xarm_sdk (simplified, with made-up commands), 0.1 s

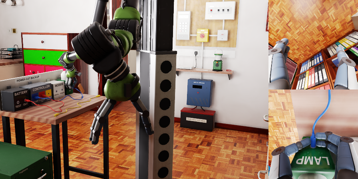R 198 -702 841, -1 -4 -100, 65 76 -3, 10, tips 0 -14 127, 12 13 130, -12 13 130. L 316 716 1007, 0 0 -100, -100 0 0, 126, tips 0 75 145, 12 -74 147, -12 -74 147. Base. Camera 550 1373 1261, -37 -91 -20, -93 37 1
right.set_servo_cartesian([197.8, -702.3, 841.3, -178.1, 1.0, 139.3])
right.set_gripper_position(68)
right.move_thumb(0.0, -13.9, 126.8)
right.move_index(11.5, 13.1, 130.2)
right.move_middle(-11.5, 13.3, 130.4)
left.set_servo_cartesian([316.0, 715.8, 1006.7, 179.9, -0.1, -90.0])
left.set_gripper_position(850)
left.move_thumb(0.0, 75.2, 145.4)
left.move_index(11.5, -74.1, 146.5)
left.move_middle(-11.5, -74.1, 146.5)
base.move(0.0, 0.0, 0.0)

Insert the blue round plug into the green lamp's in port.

right.set_servo_cartesian([198.6, -703.6, 840.4, -178.1, 1.0, 139.4])
right.set_gripper_position(132)
right.move_thumb(0.0, -19.4, 128.3)
right.move_index(11.5, 19.1, 130.2)
right.move_middle(-11.5, 18.8, 130.4)
left.set_servo_cartesian([316.1, 714.9, 1007.3, 179.9, -0.2, -90.0])
base.move(0.1, -0.1, 0.0)
